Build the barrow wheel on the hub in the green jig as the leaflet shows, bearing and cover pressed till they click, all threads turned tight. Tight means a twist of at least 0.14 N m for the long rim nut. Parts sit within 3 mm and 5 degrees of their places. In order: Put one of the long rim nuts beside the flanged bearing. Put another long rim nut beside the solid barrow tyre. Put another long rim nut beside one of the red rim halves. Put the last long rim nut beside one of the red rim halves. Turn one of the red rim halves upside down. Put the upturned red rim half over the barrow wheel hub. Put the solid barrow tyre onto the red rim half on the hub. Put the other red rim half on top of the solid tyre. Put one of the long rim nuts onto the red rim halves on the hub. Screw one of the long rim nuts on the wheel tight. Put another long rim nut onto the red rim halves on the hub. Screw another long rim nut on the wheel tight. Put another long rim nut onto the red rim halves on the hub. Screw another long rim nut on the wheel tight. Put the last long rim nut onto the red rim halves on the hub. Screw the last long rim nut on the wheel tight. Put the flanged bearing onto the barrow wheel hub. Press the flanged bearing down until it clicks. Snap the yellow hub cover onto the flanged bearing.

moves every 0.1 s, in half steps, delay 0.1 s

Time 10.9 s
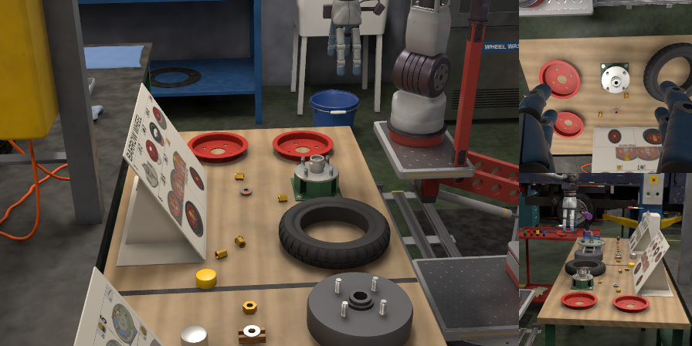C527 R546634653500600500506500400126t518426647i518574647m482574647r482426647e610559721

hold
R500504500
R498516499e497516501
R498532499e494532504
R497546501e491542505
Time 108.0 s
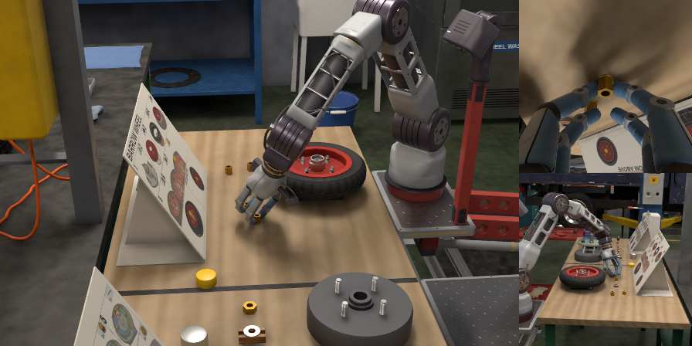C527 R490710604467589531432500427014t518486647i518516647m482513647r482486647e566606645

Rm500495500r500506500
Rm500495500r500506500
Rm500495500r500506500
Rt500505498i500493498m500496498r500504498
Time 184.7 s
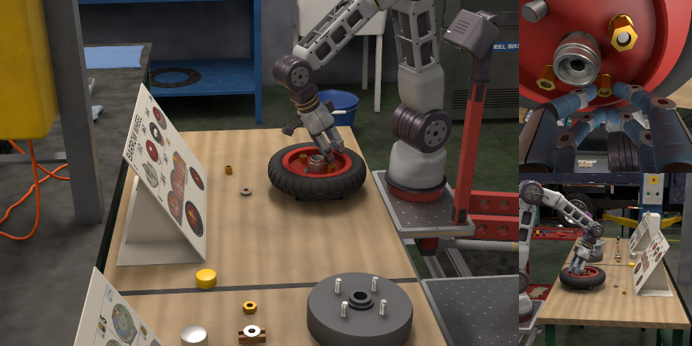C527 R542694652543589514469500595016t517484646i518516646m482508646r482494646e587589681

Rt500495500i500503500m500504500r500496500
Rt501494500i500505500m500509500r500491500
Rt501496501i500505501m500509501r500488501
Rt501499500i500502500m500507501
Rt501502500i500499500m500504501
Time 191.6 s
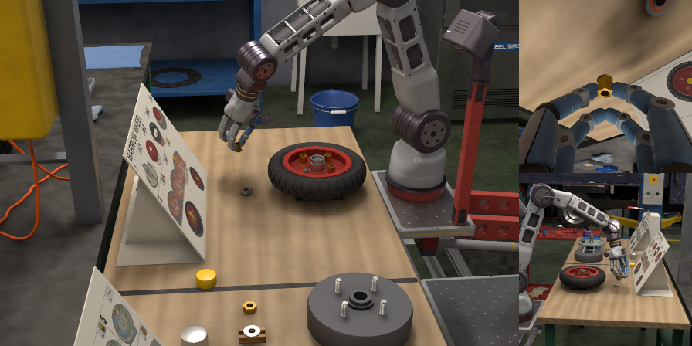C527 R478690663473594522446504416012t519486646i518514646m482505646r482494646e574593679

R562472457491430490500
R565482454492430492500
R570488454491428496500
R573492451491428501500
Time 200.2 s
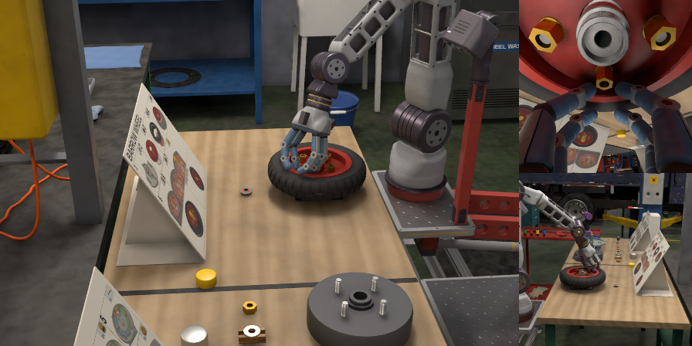C527 R520693627470589466576500435020t518482646i518517646m482519647r482481647e607587691

R514500548
R482500538i500501500
R459502500
R458502465
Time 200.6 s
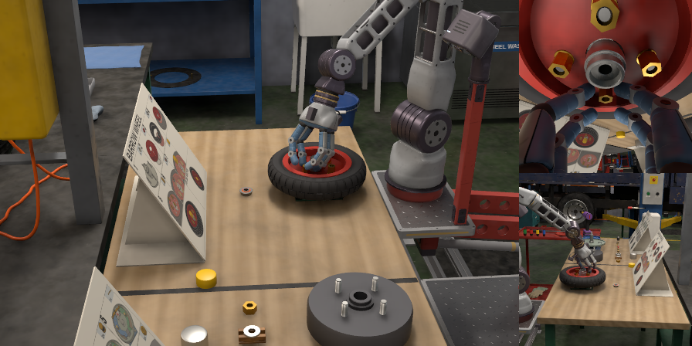C527 R522693635470589465576500435022t518481647i518518647m482519647r482481647e612587694

R486500452
R519500465i500494499
R541498500i500498500
R540500533
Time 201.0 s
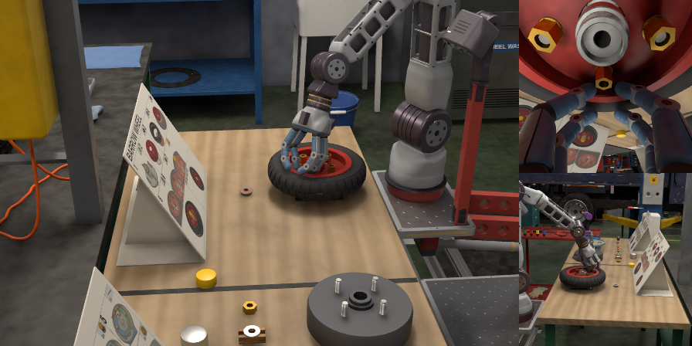C527 R520693627470589466576500435020t518482646i518518646m482519647r482481647e607587691

R515502546
R481502535
R458502502
R460500467
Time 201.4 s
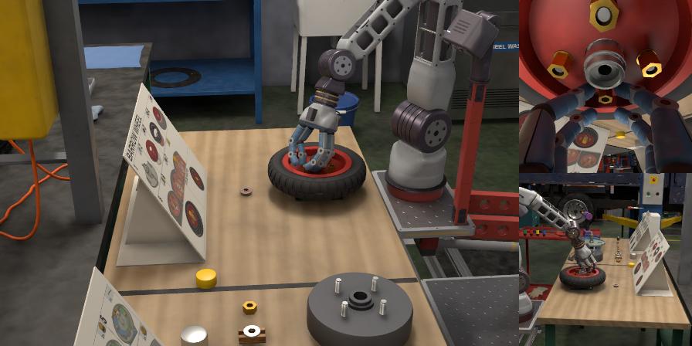C527 R522693634470589465576500435022t518481647i518518647m482519647r482481647e612587694

R486500452
R520500463i500494498
R541498500i500498499
R543500531
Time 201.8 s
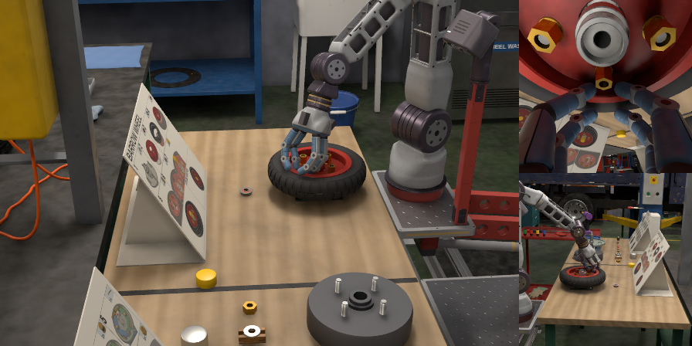C527 R520694627470589466576500435020t518482646i518517646m482519647r482481647e607587691

R530502530
R514502513
Rt500506499
hold
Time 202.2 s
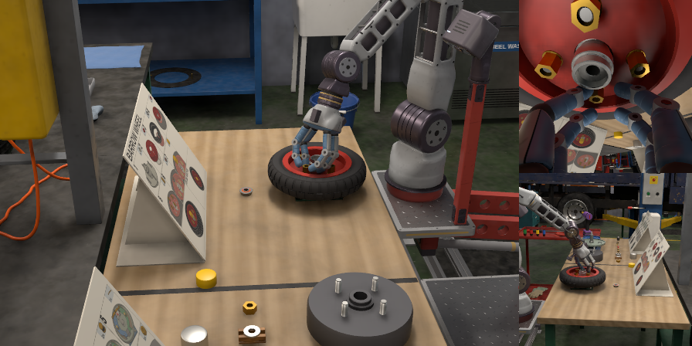C527 R526694632470589465576500435024t518478647i518518646m482519647r482481647e613587695

R497500503
R483500514t500502499
R466500523
R455500498t500499500
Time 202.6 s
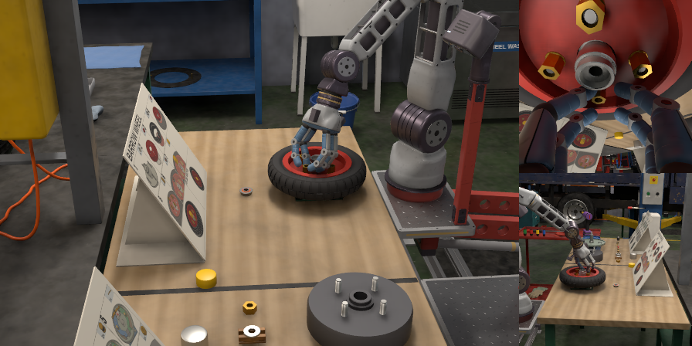C527 R524694633470589466576500434019t518483646i518518646m482519647r482481647e613587695

R460500466t500498501
R486500452
R522500464i500493499
R542498498i500498500
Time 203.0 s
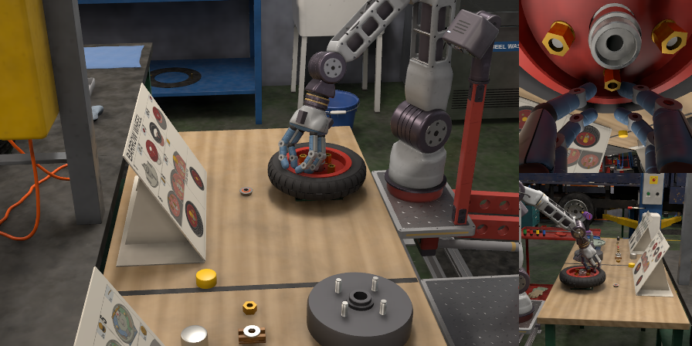C527 R518694629471589466576500435023t519482647i518521647m482519647r482481647e606587691

R540500533t500499500
R513502547
R482502538t501506498
R459502500
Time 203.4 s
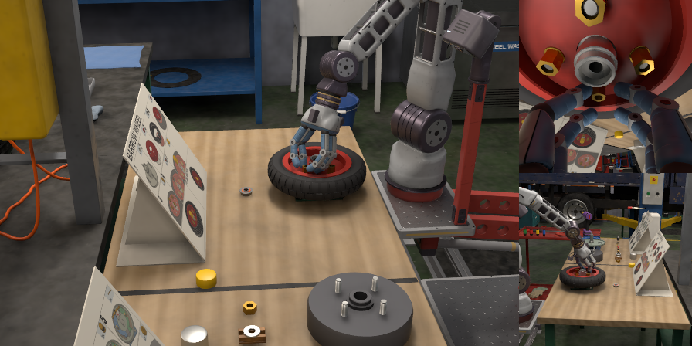C527 R524694633470589465576500435023t518479647i518518647m482519647r482481647e612587695

R460500466
R486500452
R519500465i500494499
R541500500t500499500i500498499
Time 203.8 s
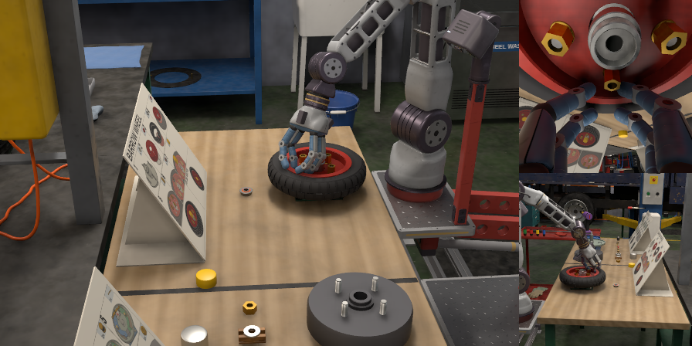C527 R518694629471589466576500435023t519482646i518520647m482519647r482481647e606587691

R540500533
R514500548
R480500537t500507498
R459502500t500503500
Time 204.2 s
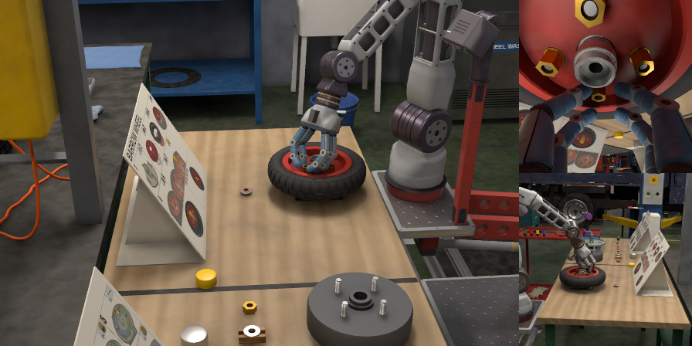C527 R524694633470589465576500435023t519479647i518518646m482519647r482481647e612587695

R458502465t500501500
R486500452i500497500
R519500465i500494499
R541498500i500498500
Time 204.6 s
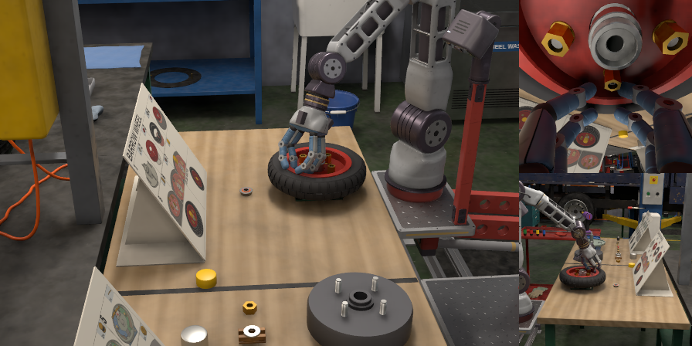C527 R517694630471589466576500435024t519482646i518522647m482519647r482481647e606587691

R540500533
R515502546
R481502535i500501500
R459502500
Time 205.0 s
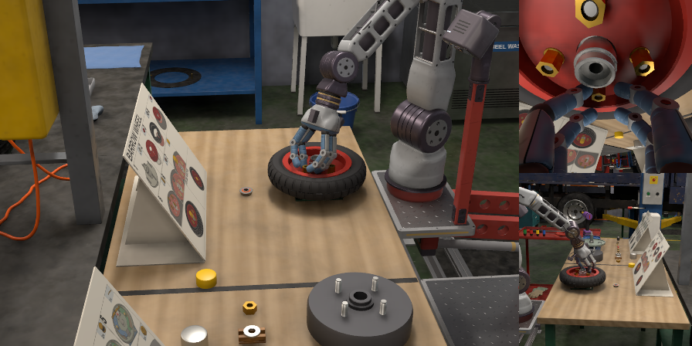C527 R524694632470589465576500435025t518477648i518518646m482519647r482481647e612587695

R458500467
R485498454
R519500465i500494499
R542500498i500498500
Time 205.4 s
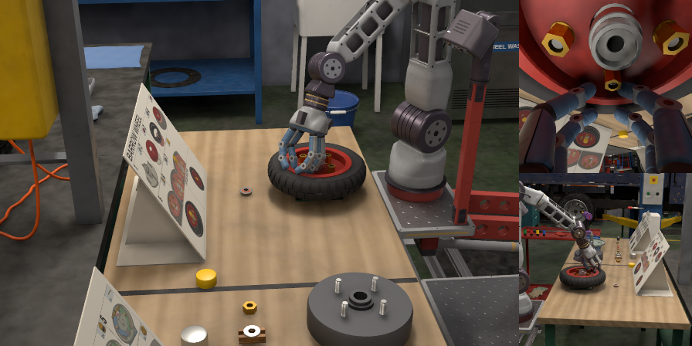C527 R518694629471589466576500435023t519482646i518521647m482519647r482481647e606587691

R540502533
R514500548
R481500535
R459502500
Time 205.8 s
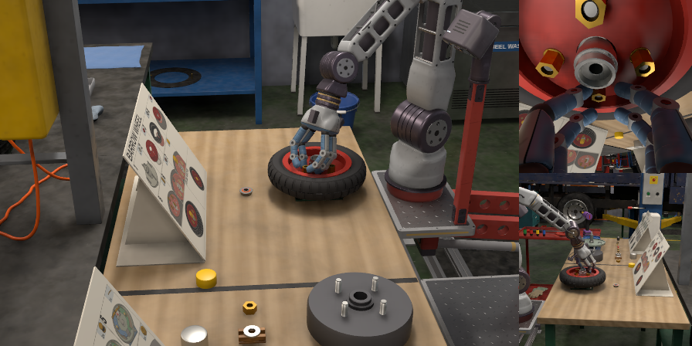C527 R524694633470589465576500435023t519480647i518519647m482519647r482481647e612587695

R460500466
R485500454
R519500465i500494499
R541500500i500498499
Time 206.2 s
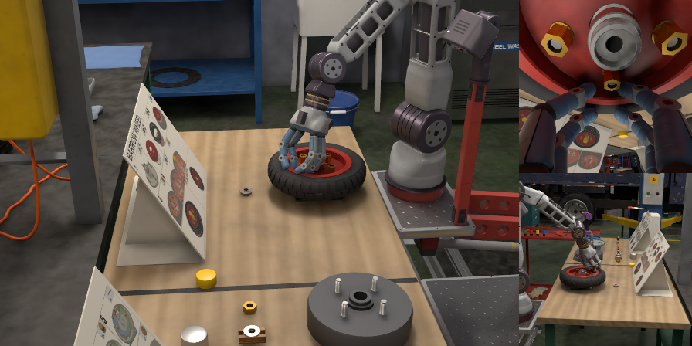C527 R518694629471589466576500435023t519482646i518521647m482519647r482481647e606587691

R540500533i500501500
R513500545
R481500535t500506498
R459502500
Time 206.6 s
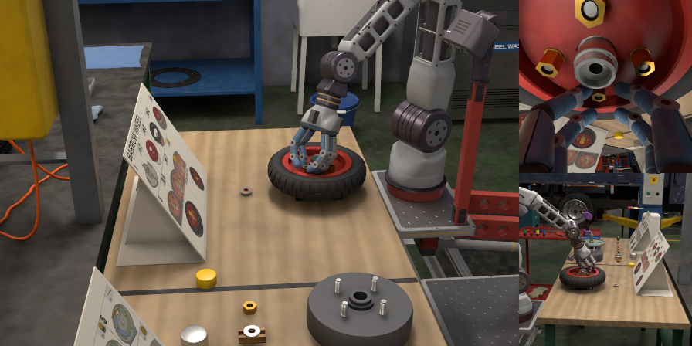C527 R524694632470589465576500435025t518477648i518518646m482519647r482481647e612587695

R460500467
R483498454t500500501
R519500465i500494499
R542500498i500498500
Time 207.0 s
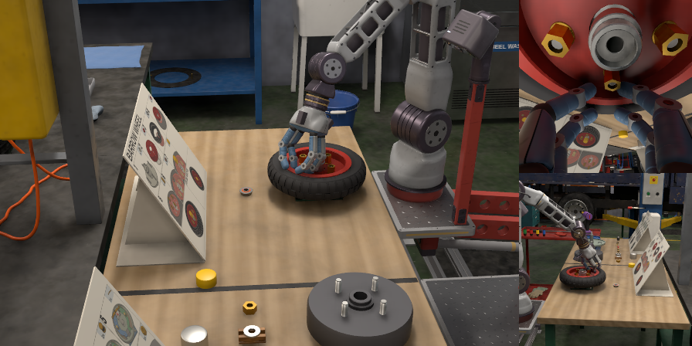C527 R518694629471589466576500435023t518482646i518521647m482519647r482481647e606587691

R541500531
R514502528
R482500507t501507497
R477502497
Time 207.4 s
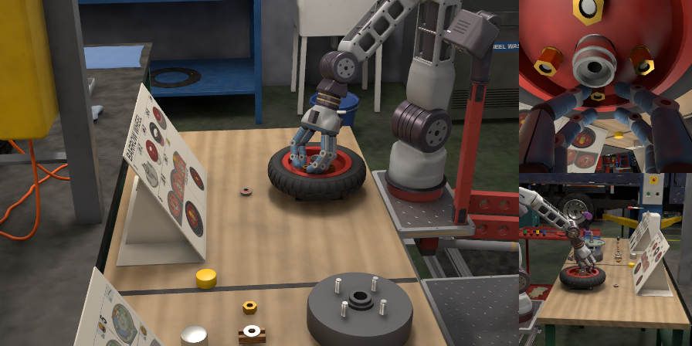C527 R524694631470589465576500435025t518478648i518519647m482519647r482481647e611587694

R490500498
Rt500499500
hold
Rt500499501
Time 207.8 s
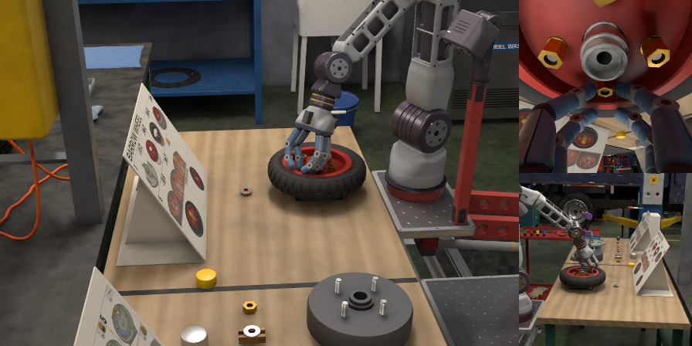C527 R521694631470589466576500435021t519482646i518519647m482519647r482481647e609587693

R500500500500492500500
R500500500500486500500i500498500m500498500r500502500
R500500500500490500500t500504500i500495500m500495500r500505500
R500500500500496500500t500505500i500495500
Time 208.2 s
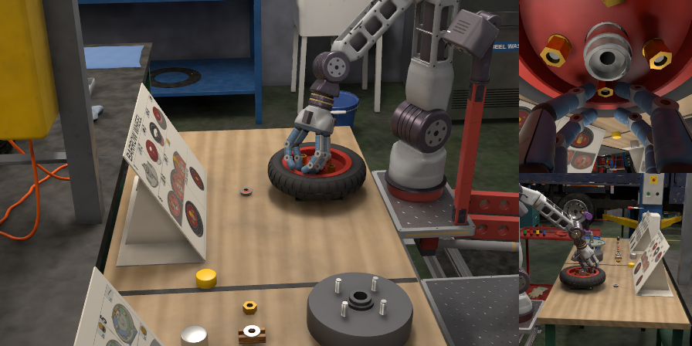C527 R521694631472589464579500439021t519481647i518518647m482518647r482482647e608587692

Rt500505500i500495500m500495500r500505500
Rt500505500i500499500m500495500r500505500
Rt500500499m500495500r500505500
Rt500500499m500495500r500505500
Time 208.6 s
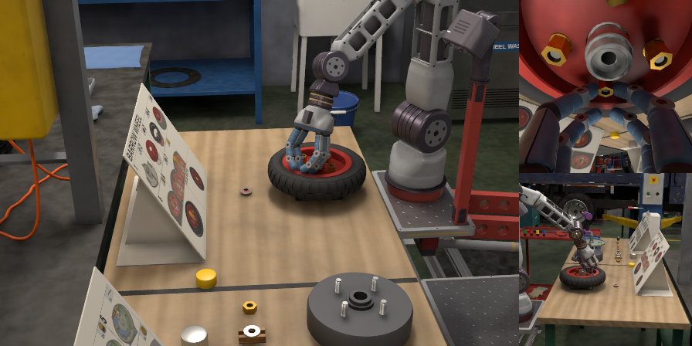C527 R521694631473589464580500440014t519486647i518516647m482512647r482488647e608587692

Rm500495500r500505500
Rm500495500r500505500
Rt500504499i500491497m500493497r500507497
Rt500515494i500476489m500480489r500520489
Rt500524487i500464479m500468478r500532478
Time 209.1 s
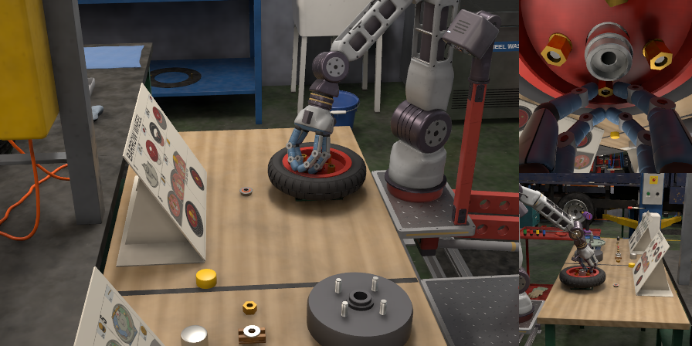C527 R521694631473589464580500440014t519486646i518515647m482506646r482494646e608587692

R500500500500502500500t500526485i500461476m500466475r500534475
R499500502500514500500t500527485i500461476m500466475r500534475
R499500502500528500500t500526486m500466476r500534476
R499500502500536500500
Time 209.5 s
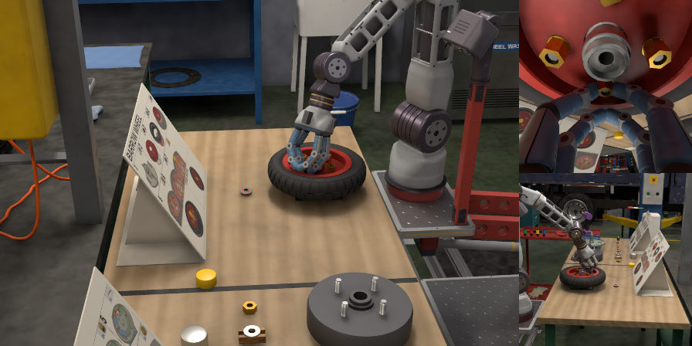C527 R521694631470589465576500435010t519487646i518514646m482505645r482495645e608587692

R499498502500536500500
R498498504500536500500
R498500504500536500500
R499500502500538500500
